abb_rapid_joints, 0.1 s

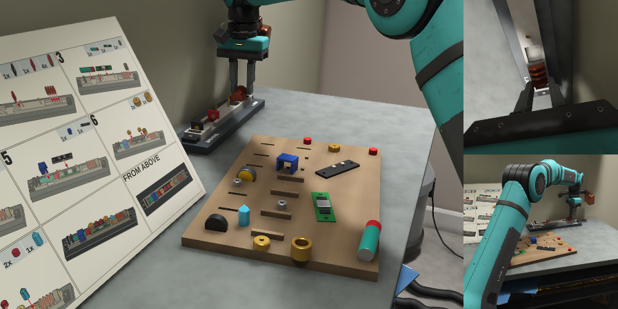R joints 29 37 62 0 81 44, 892 -453 56, 0 0 -100, 95 30 0, 28. Camera 218 395 358, 58 -71 -40, -77 -64 1
MoveAbsJ [28.6,37.0,62.1,0.1,80.7,43.8], vmax, fine, tool0;
g_MoveTo 28.3;

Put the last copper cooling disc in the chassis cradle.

MoveAbsJ [28.6,37.0,62.8,0.1,79.9,43.8], vmax, fine, tool0;
g_MoveTo 23.3;
